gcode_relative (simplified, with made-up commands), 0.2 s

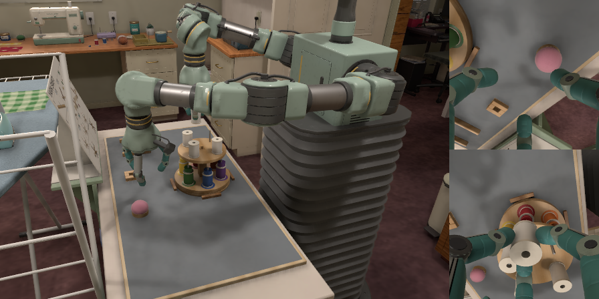R 448 -88 204, 0 0 -100, -68 73 0, 25, tips 0 -19 146, 19 11 146, -18 11 146. L 632 87 135, -4 -17 -98, 39 90 -17, 62, tips 0 39 147, 34 -19 147, -34 -19 147. Base. Camera 723 910 638, -31 -82 -48, -94 34 2

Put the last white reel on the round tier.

T1 G91 G1 X-14.0 Y25.9 Z4.3 A-0.1 B0.4 C-3.2 S10.0
T2 G91 G1 X14.4 Y12.2 Z-25.1 A-0.6 B0.9 C5.9 S61.8
